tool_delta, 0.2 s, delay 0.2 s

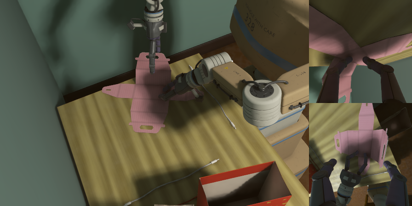R -53 797 796, -3 97 -24, 13 25 96, 121, tips 0 -69 146, 0 68 147. L -33 935 752, -68 70 22, -43 -14 -89, 25, tips 0 13 146, 0 -29 151. Base. Camera 960, -6 80 60, 100 7 0

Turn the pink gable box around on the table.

R502501489496501500499t500500499i500500500 L494500491500500500486t500500500i500515496 B500500500
